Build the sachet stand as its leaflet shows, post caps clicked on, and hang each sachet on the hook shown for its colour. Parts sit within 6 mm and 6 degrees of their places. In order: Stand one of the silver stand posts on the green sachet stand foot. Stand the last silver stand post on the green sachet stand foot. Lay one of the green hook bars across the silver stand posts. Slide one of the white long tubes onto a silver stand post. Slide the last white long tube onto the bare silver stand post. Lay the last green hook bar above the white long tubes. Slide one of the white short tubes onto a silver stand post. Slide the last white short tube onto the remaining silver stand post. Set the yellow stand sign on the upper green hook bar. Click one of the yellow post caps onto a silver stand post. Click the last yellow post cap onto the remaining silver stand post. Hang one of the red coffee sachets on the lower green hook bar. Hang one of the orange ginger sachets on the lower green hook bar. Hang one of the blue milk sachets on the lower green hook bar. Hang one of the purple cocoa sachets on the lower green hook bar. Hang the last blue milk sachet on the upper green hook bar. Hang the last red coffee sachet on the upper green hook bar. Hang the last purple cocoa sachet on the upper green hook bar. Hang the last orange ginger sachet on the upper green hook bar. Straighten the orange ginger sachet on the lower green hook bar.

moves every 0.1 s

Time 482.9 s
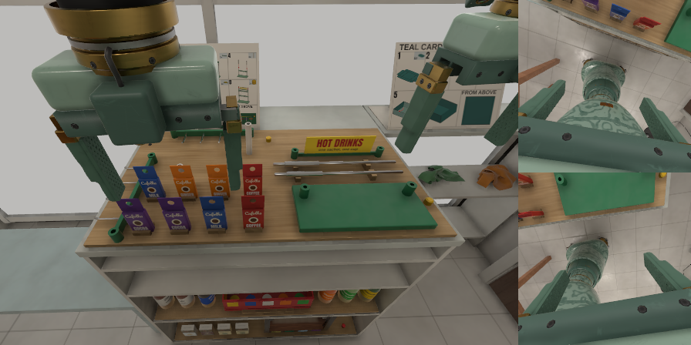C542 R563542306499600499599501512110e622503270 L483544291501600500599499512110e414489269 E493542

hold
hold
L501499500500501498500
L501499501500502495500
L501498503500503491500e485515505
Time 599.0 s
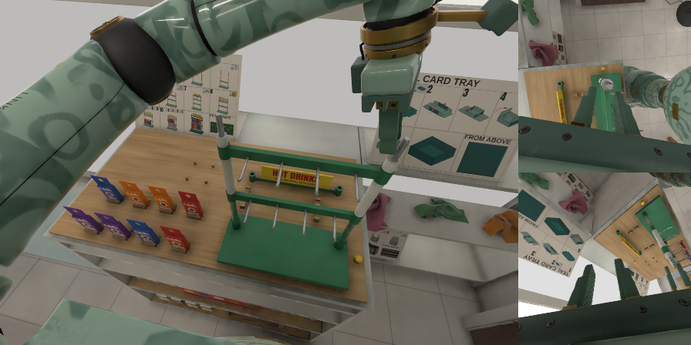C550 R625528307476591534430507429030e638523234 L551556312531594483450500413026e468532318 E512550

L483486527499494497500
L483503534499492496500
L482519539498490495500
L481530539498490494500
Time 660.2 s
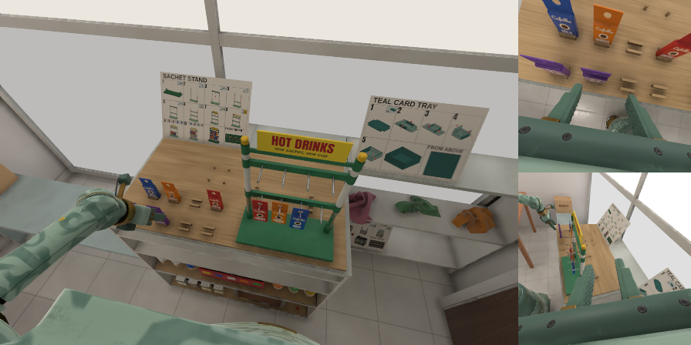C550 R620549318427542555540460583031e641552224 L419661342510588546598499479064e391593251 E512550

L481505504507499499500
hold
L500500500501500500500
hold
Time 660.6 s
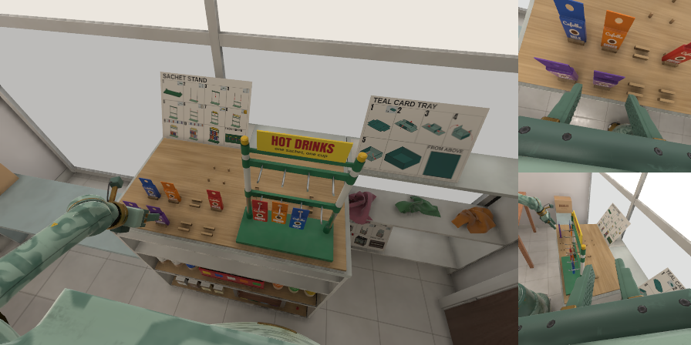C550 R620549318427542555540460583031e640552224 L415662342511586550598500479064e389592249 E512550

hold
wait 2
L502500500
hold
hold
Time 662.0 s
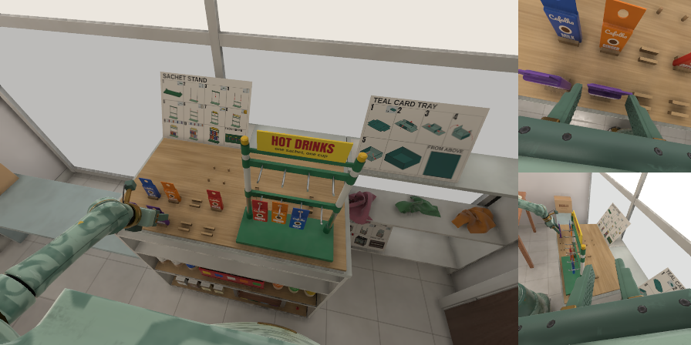C550 R620549318427542555540460583031e640552224 L418674349511586550598499480064e398599256 E512550

hold
hold
L500500499500500500478
hold
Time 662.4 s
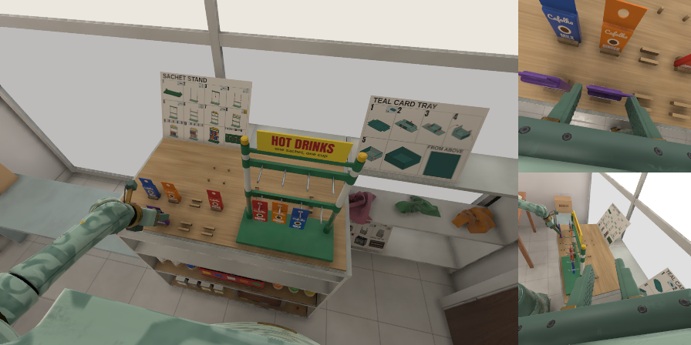C550 R620549318427542555540460583031e640552224 L418675349511586550598499480056e398599256 E512550

hold
hold
L500498500
L500489500500500500494
L501480500499500500500
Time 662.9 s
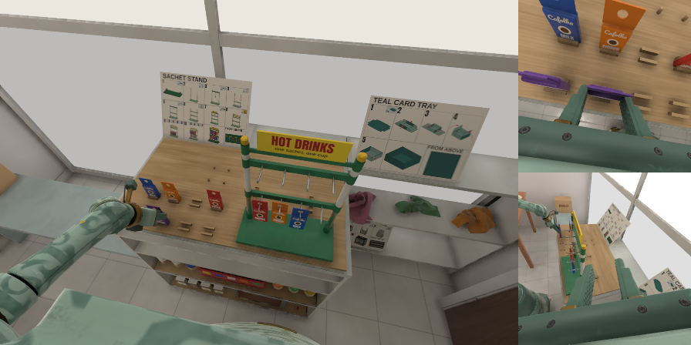C550 R620549318427542555540461583031e640552224 L418673349510586550598499480047e397598256 E512550

L510480496496500501500
L522484492492500501500
L537487488488499502500
L547486485485499503500
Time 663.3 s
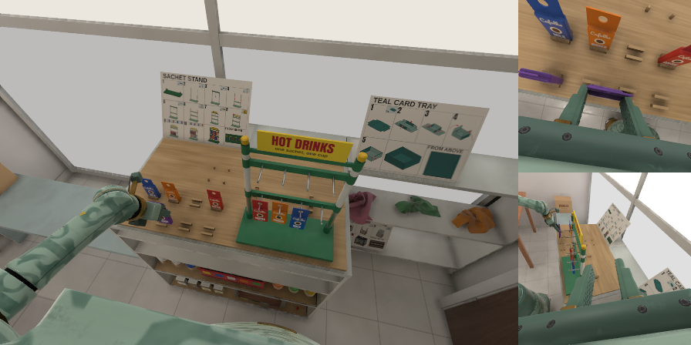C550 R620549318427542555540460583031e641552224 L426666346509591541598499481047e398598257 E512550

L553485483484499503500
L555485483485499503500
L556486483487499503500
L556487483489500502500
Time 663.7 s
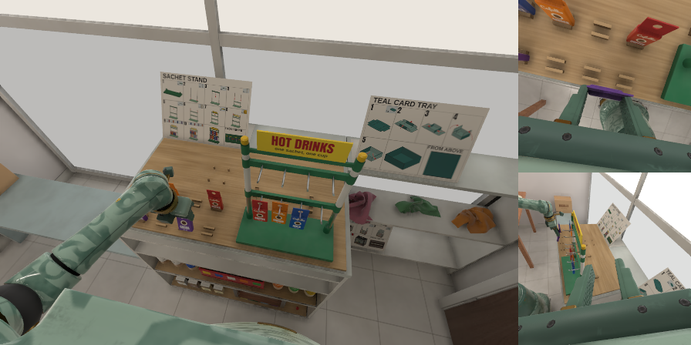C550 R620549318427542555540460583031e640552224 L448660339504598521598500482047e409604265 E512550

L556488483491500501500
L556488483492500501500
L557488484494500501500
L557489485
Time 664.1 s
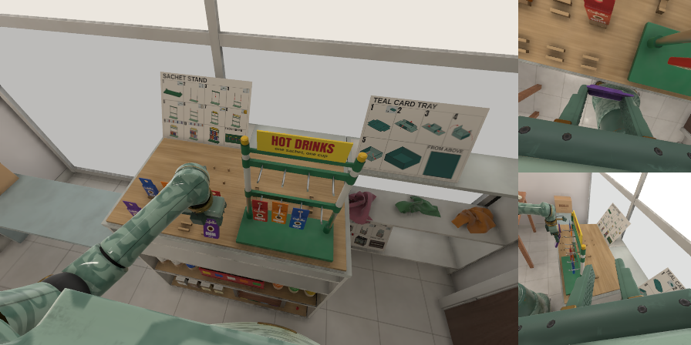C550 R620549318428542555540460583031e640552224 L471655332502599510598500482047e424609270 E512550

L557491486
L556492486501500499500
L556493487503500499500
L557495488505500499500
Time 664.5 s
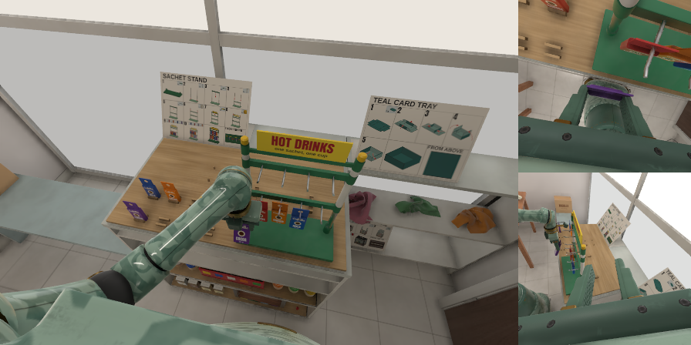C550 R620549318427542555540460583031e640552224 L495652326502599511598500482047e441611271 E512550

L558497489508501498500
L558498490510501498500
L557500491512501497500
L557502492514501496500e528495503
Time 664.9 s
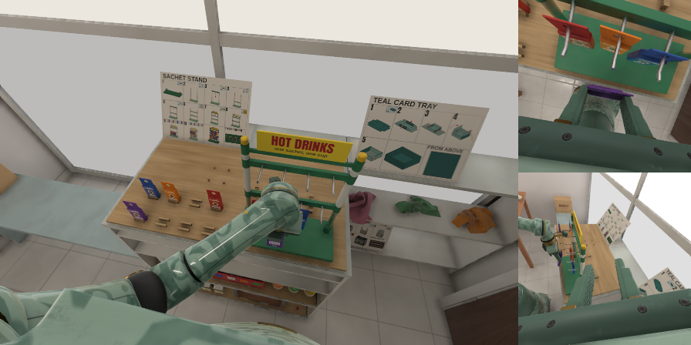C550 R620549318427542555540461583031e640552224 L519652322504597524598501481047e456611271 E512550

L557504493515502496500e527493505
L555505494516502496500e529492504
L547505496514501496500e525491506
L536505497511501496500e518490510
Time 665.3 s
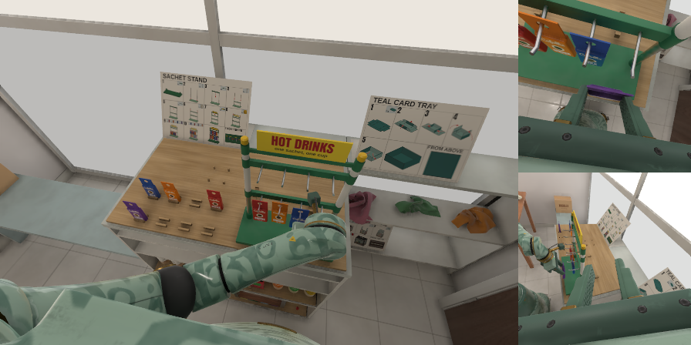C550 R620549318427542555540460583031e640552224 L541654320508589544598501480047e468607273 E512550

L519503498507501498500e509493509
hold
L499501500
hold
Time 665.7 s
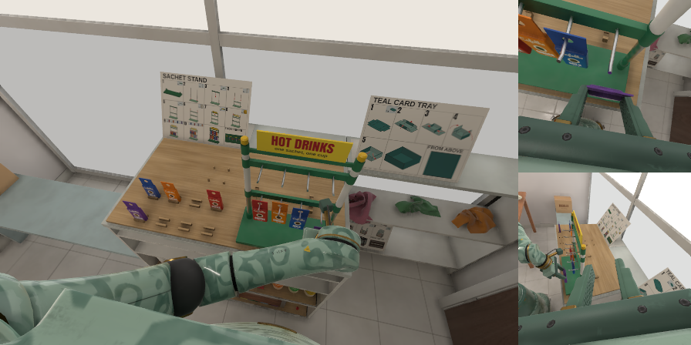C550 R620549318427542555540461583031e640552224 L546654320510586549598501480047e470605275 E512550

L499501501
L501502509
L502504517
L503505520
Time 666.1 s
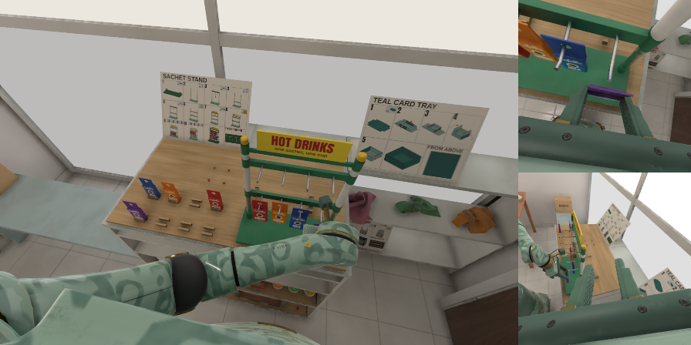C550 R620549318427542555540460583031e640552224 L547655323509586549598501480047e471604277 E512550

L503505518
L503503517
L503501518
L502501515
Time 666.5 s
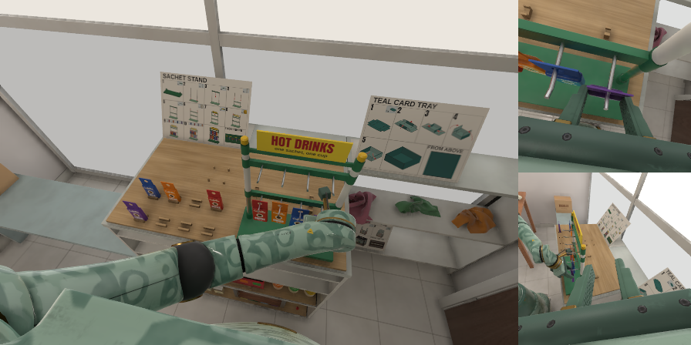C550 R620549318427542555540460583031e640552224 L548657331509587549598501480047e474600281 E512550

L502502511500501500510
L501502505500501500504
L500500502
hold
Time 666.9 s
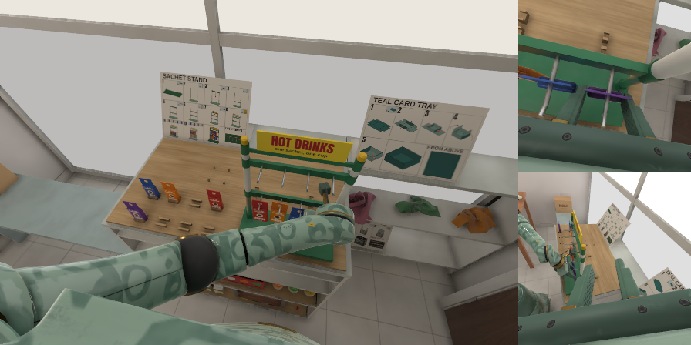C550 R620549318427542555540461583031e640552224 L549658334510587549598501479051e476599282 E512550

hold
hold
hold
hold
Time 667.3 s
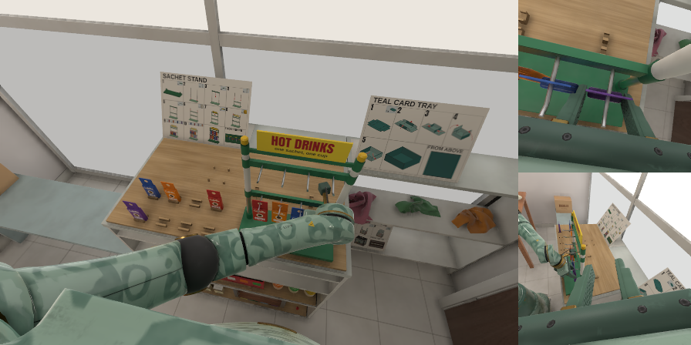C550 R620549318427542555540461583031e640552224 L549658334510587549598501479051e476599282 E512550

hold
hold
hold
hold
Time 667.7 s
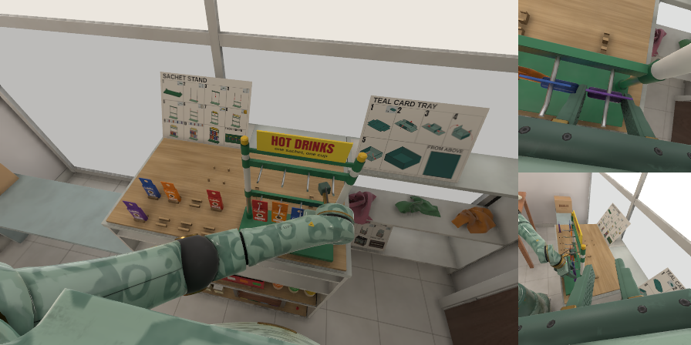C550 R620549318427542555540460583031e640552224 L549658334510587549598501479051e476599282 E512550

L498486491
L495473484e488508495
L490469481499500500500
L484474483497500501513
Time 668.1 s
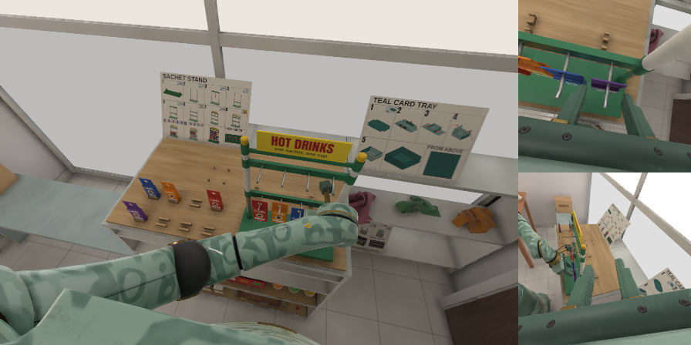C550 R620549318427542555540461583031e640552224 L547649329510587549598501479051e471602281 E512550

L469483487494500501500
L453491492492500502500
L443498497491500503500e459513493
L439502500490500503500e457510496
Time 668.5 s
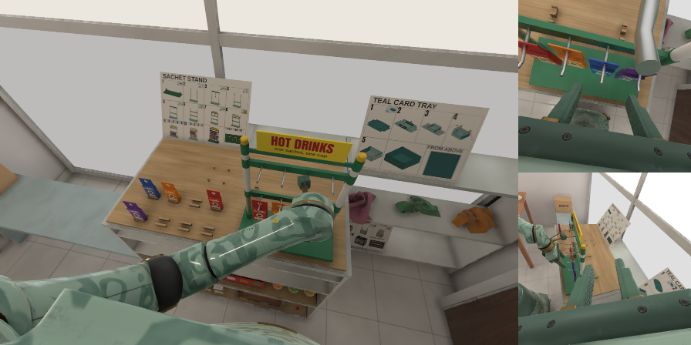C550 R620549318427542555540461583031e640552224 L530645325509591540598500478064e459608277 E512550

L439505503490500503500e456507497
L439506506491500502500e457504497
L439506508493500502500e456500497
L439506509494500502500e456497498
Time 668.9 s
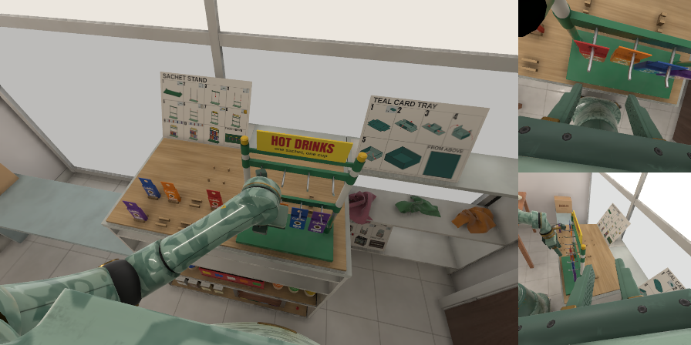C550 R620549318427542555540461583031e640552224 L505646327507596529597499478064e440609275 E512550

L440506511495500502500e456493500
L441506513495500502500
L442505515
L442505517498500501500
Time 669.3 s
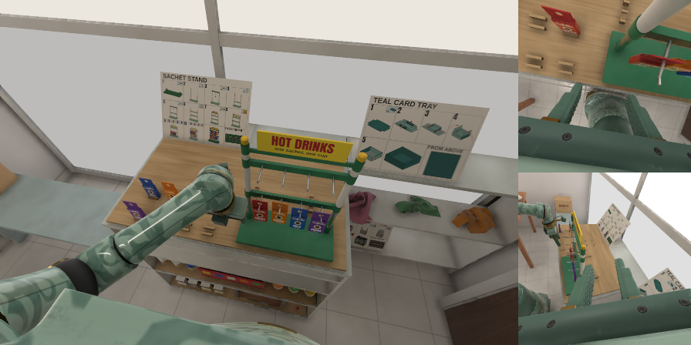C550 R620549318427542555540460583031e640552224 L481649333505597523597500477064e422606275 E512550

L442506518499500500500
L443506519500500500500
L444506520502500500500
L445506522503500499500
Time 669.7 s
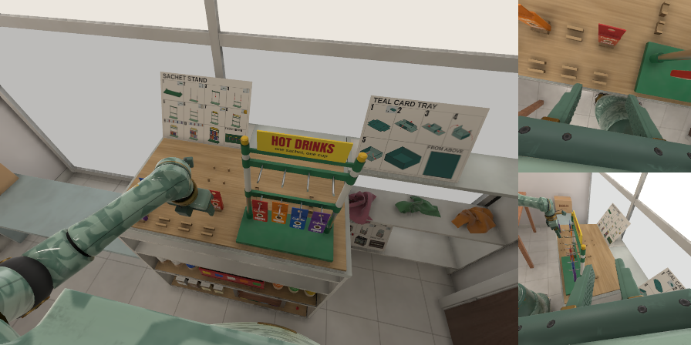C550 R620549318427542555540460583031e640552224 L458651341506597523597500477064e407599273 E512550

L445506523504500499500
L445507524506500499500
L446507526507500499500
L447509526508499498500
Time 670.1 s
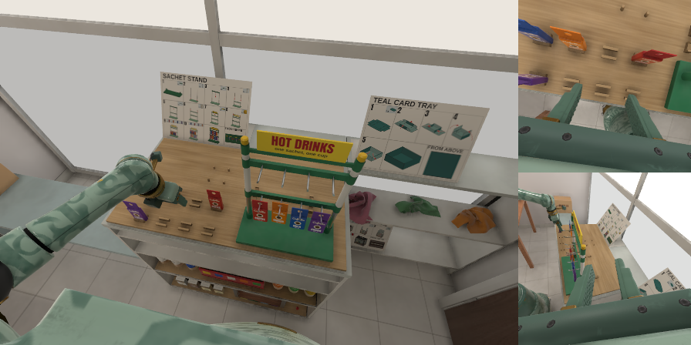C550 R620549318427542555540460583031e640552224 L435654351508595530597499477064e396592271 E512550

L448509527510499498500e490494494
L448511528511499498500e494497495
L449512528512500498500e498498499
L450512528512500498500
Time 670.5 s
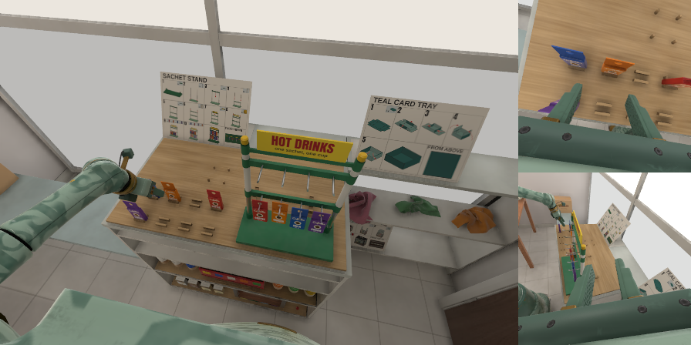C550 R620548318427542555540460583031e640552224 L413659363511590543598499478064e394590270 E512550

L458511523511499498500
L469509518509499498500
L484505510506499499500
L495502503
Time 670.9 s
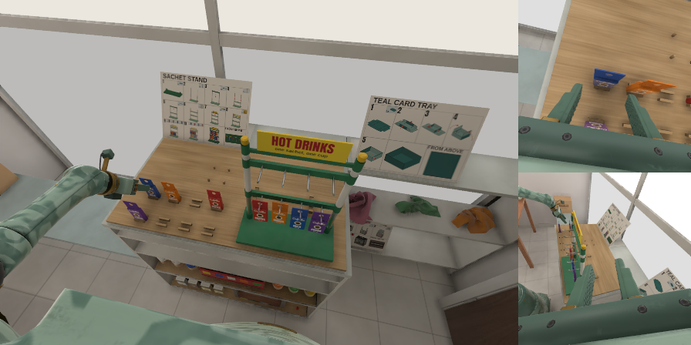C550 R620549318427542555540460583031e641552224 L400662370513583554598498479064e395590273 E512550

hold
hold
hold
hold
L501500500
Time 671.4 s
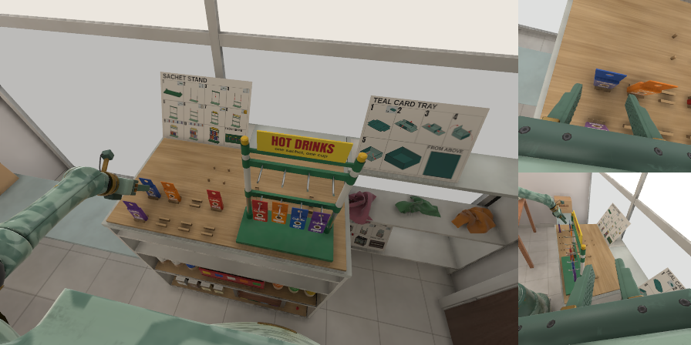C550 R620549318427542555540460583031e640552224 L400663370513583555598499479064e395591273 E512550

L502501500
hold
hold
L500499500
hold
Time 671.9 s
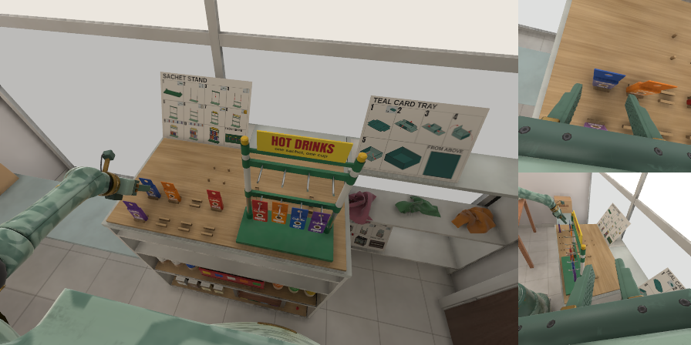C550 R620549318427542555540460583031e640552224 L400663371513583555598499479064e396591273 E512550

L501505504
L503515511
L505522516
L504522515
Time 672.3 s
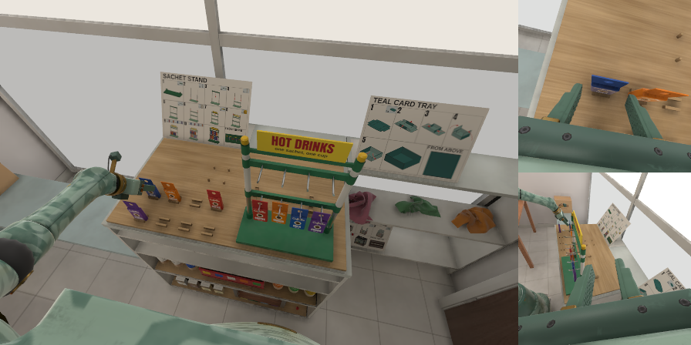C550 R620549318428542555540460583031e640552224 L402669375513583555598498479064e402593278 E512550

L503517512
L502512508
L501507505
L500503502
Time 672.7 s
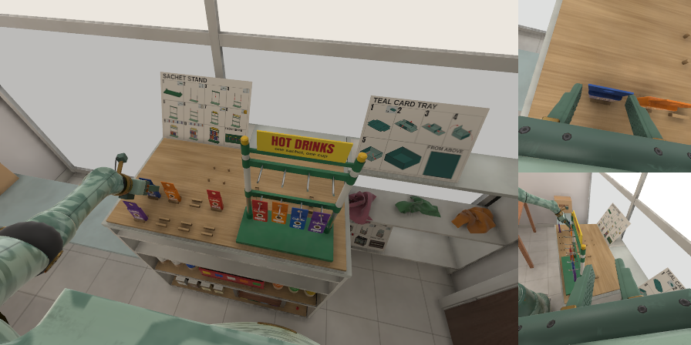C550 R620549318427542555540460583031e640552224 L403674378513583555598498479064e409593286 E512550

hold
hold
L500500499500500500478
hold
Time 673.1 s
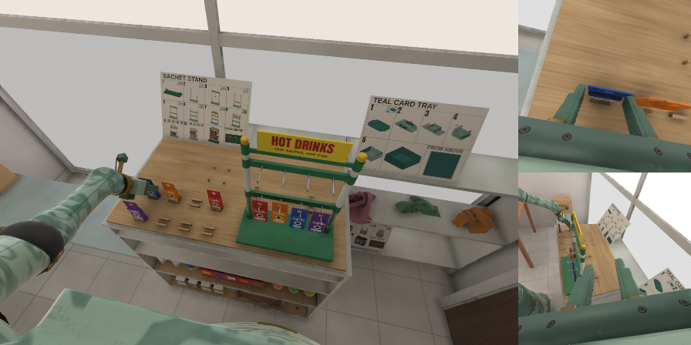C550 R620549318427542555540460583031e640552224 L403674378513583555598498479047e410593286 E512550

hold
hold
L499494500
L499484500500500500494
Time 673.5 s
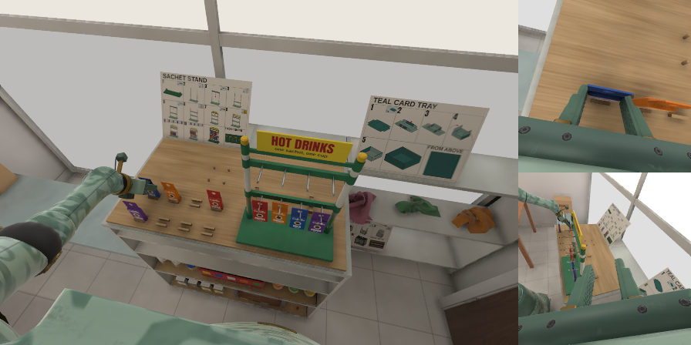C550 R620549318427542555540461583031e640552224 L402673378513583555598498479047e409593286 E512550

L504478495499501500500
L513478487497503501500
L524480478496504501500
L534479472495505501500
